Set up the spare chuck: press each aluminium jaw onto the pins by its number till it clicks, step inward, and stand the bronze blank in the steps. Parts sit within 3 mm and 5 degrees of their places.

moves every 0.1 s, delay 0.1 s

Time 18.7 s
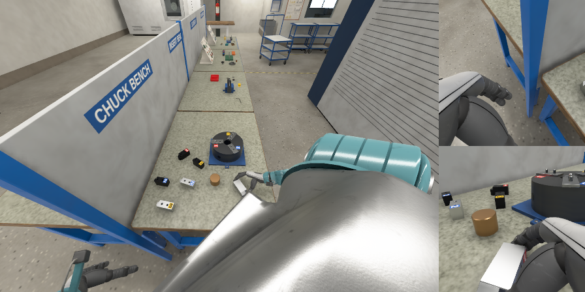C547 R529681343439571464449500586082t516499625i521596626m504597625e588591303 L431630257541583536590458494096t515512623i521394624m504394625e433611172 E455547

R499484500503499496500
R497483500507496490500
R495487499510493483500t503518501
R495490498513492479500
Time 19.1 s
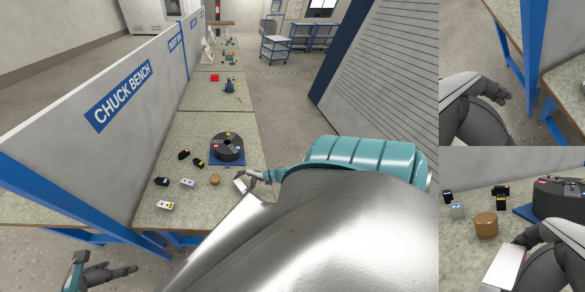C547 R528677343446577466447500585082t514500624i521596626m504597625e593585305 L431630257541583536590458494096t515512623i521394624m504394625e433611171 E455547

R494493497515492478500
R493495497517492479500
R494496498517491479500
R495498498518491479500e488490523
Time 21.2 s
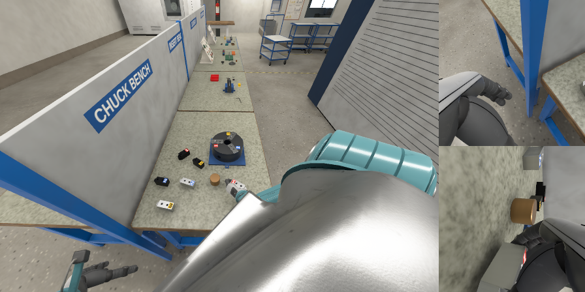C547 R524678341540570559417502555082t516500624i522597626m504597625e581595307 L431630257541583536590458494096t515512623i521394624m504394625e433611172 E455547

R500505500501501500500
R500506499
R500505500
R500504500
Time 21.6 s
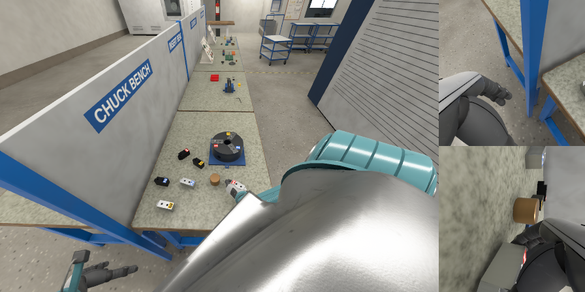C547 R524680341541570559417502556082t516500624i522597626m504597625e580596306 L431630257541583536590458494096t515512623i521394624m504394625e433611172 E455547

R500503500
hold
R500501500500500500500
hold
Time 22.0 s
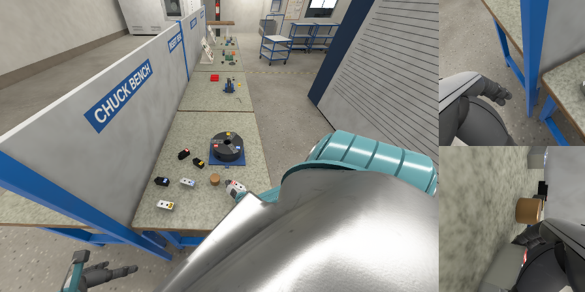C547 R524681342541570559417501556082t516500624i521596626m504597625e579597306 L431630257541583537590458494096t515512623i521394624m504394625e433611172 E455547

hold
R500499500t499509501i500494501m500497500
R500498500t501500500i500500501m500499500
Rt500499500i500501500m500501500
Rt500499500i500501500m500502500
Rt499499500i500502500m500503500
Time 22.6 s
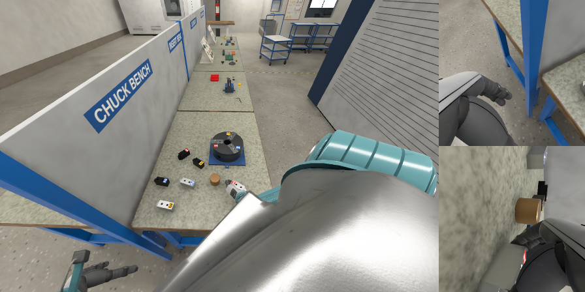C547 R524681341541570559417501556085t517498624i521598626m504598625e579597305 L431630257541583536590458494096t515512623i521394624m504394625e433611171 E455547

R500499500t499498500i500502500m500503500
Rt499490499i500506499m500507500
hold
Rt500494499i500504499
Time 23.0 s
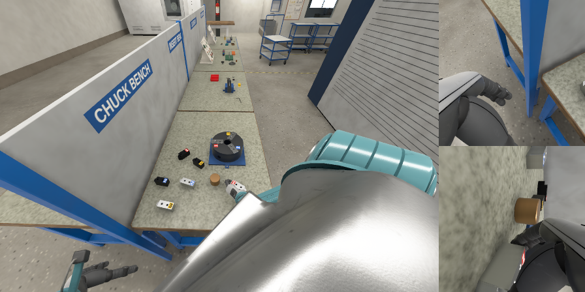C547 R524680341541570559417501556096t515491624i521603625m504604625e579597306 L431630257541583536590458494096t515512623i521394624m504394625e433611172 E455547

hold
hold
R500489500
R500479500500501500500e507489509
R501477500497505503500
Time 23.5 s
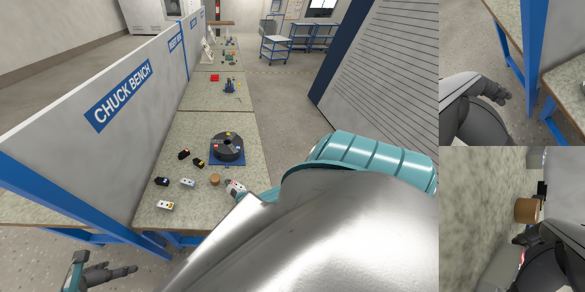C547 R524679341541570559417502556096t515488623i521606624m504606625e580596306 L431630257541583536590458494096t515512623i521394624m504394625e433611172 E455547

R501480501493510505500t500503501i500498501m500497500
R502485502490517508500t500508501i500492501m500492500
R503489502488521511500t500511501i500489501m500488500
R504492502488523514500t500512500i500487500m500488500
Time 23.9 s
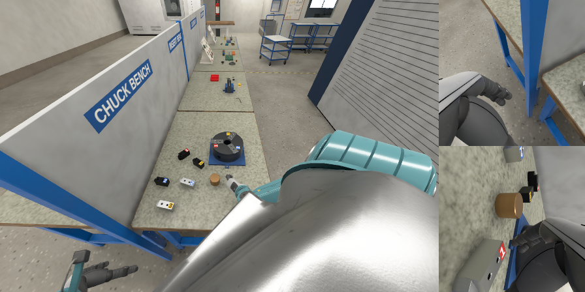C547 R525671341543577547426501567096t516491624i521602625m504603625e583591310 L431630257541583536590458494096t515512623i521394624m504394625e433611171 E455547

R504494502489523515500t499512500i500489500m500488500
R505495501490523516500t499512500i500489500m500488500
R505496501491523517500t500504500i500498500m500499500
R505496501493523517500t501509500i500495500m500498500e509491500
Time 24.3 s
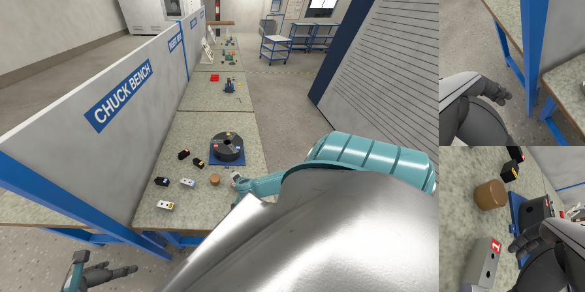C547 R527668341536592519452501588066t515506624i521587626m504587625e586588310 L431630257541583536590458494096t515512623i521394624m504394625e433611171 E455547

R505497501495523517500t500504500m500496500
R506497500496523518500t500504500m500497500
R506498499497522519500t500511499i500492499m500494499
R506499499499522519500t500501500i500499500m500499500
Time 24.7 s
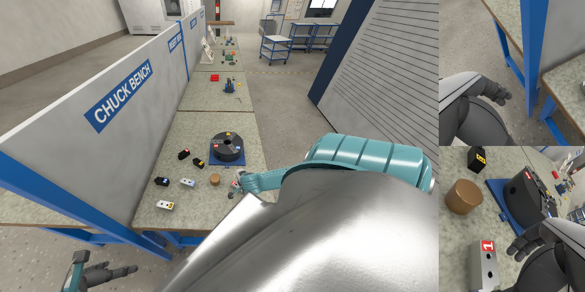C547 R528667340514599501484501599056t515512624i521582626m504583625e590585309 L431630257541583536590458494096t515512623i521394624m504394625e433611171 E455547

R506499499501523518500t500498500m500498500
R506499498503523518500
R506500497504523518500e508505476
R505501497505523518500e506508473
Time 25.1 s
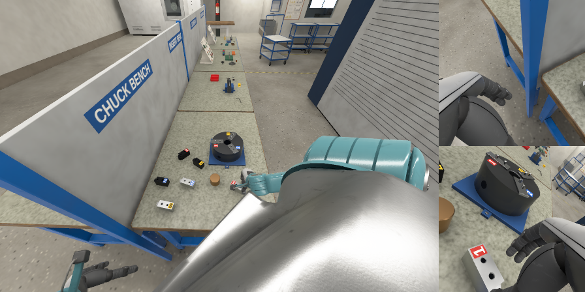C547 R529667340487599502517500599053t515513624i521581625m504581625e595585302 L431630257541583536590458494096t515512623i521394624m504394625e433611171 E455547

R505501497507522517500
R504501497507519514500
R503502498506516511500
R501503499505511507500
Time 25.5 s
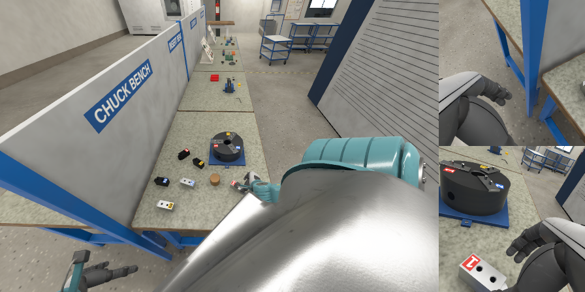C547 R531667339466592517546500589054t515512624i521581626m504581625e597589289 L431630257541583536590458494096t515512623i521394624m504394625e433611171 E455547

R499504500503506504500
R499503500
hold
R500500500500500500500
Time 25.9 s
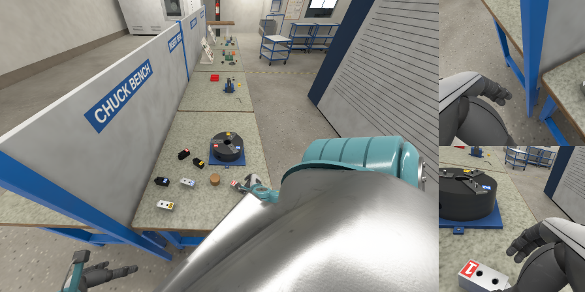C547 R531668339462589526556500583054t515512624i521581626m504581625e595592283 L431630257541583536590458494096t515512623i521394624m504394625e433611171 E455547

hold
R499501500t500501500
R496508502500501500500t500505500i500497500m500499500
R493516505t500502500i500498500m500498500
R490521507t500503500i500498500e484515502
R490522507t500508499i500494499m500496499e483514503
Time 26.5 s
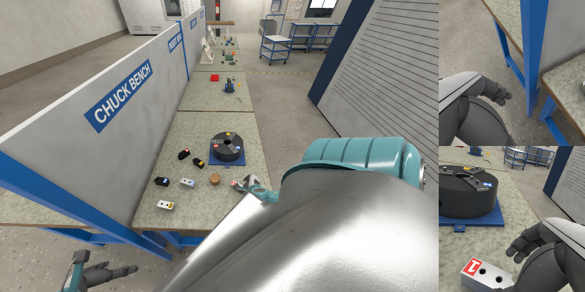C547 R529671340462589526557500582050t515515624i521579626m504580625e592595283 L431630257541583536590458494096t515512623i521394624m504394625e433611172 E455547

R492519505t500503500i500496500m500496500e485512502
R495513504t500504500i500497500m500498500e489508501
R496508502t500500501m500499501e493505501
R498504502t500506500i500493500m500494500e496503501
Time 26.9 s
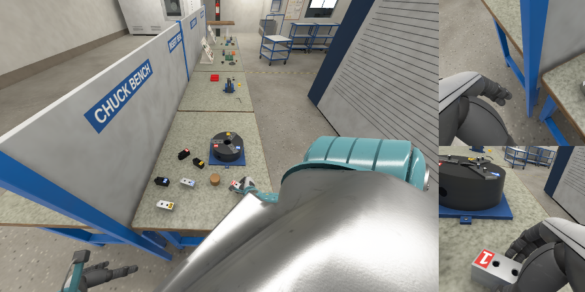C547 R526679343462589526557500582041t515519624i521575625m504576625e586600284 L431630257541583536590458494096t515512623i521394624m504394625e433611171 E455547

R499502501t500509500i500489500m500489500e498502501
Rt500504500i500498500m500499500
Rt501510498i500495499m500498499
Rt501516495i499491497m500497498
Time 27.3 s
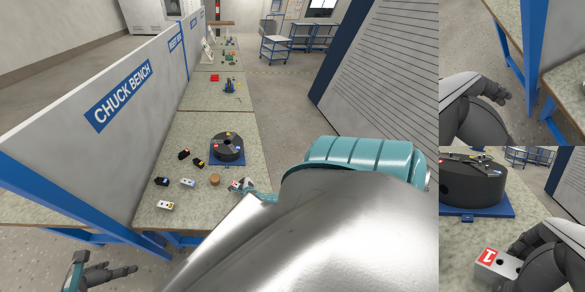C547 R525680343462589526557500582030t515525625i521569626m504570625e585601284 L431630257541583536590458494096t515512623i521394624m504394625e433611171 E455547

Rt501517495i499489497
Rt501516496i499487497m500494499
hold
hold
R500491501
